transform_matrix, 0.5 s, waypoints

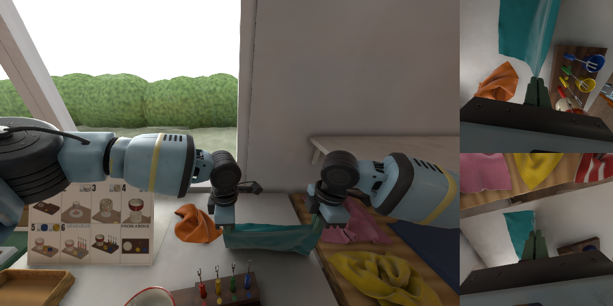R 482 -252 170, 0 -1 -100, -100 0 0, 2. L 479 7 172, -1 -4 -100, -100 1 1, 2. Base. Head 0 29. Camera 191 0 579, 88 0 -48, 0 -100 0
right matrix: 0.001 -1.000 0.001 0.482 -1.000 -0.001 -0.008 -0.252 0.008 -0.001 -1.000 0.170; gripper: 0.002
left matrix: -0.009 -1.000 -0.007 0.479 -0.999 0.009 -0.041 0.007 0.041 0.007 -0.999 0.172; gripper: 0.002
base: 0.000 0.000 0.000
head: 0.000 0.498

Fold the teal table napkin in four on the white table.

right matrix: 0.000 -1.000 0.000 0.478 -1.000 0.000 -0.010 -0.253 0.010 0.000 -1.000 0.164; gripper: 0.000
left matrix: -0.008 -1.000 -0.009 0.475 -0.999 0.009 -0.040 0.007 0.040 0.009 -0.999 0.165; gripper: 0.000
head: -0.002 0.500
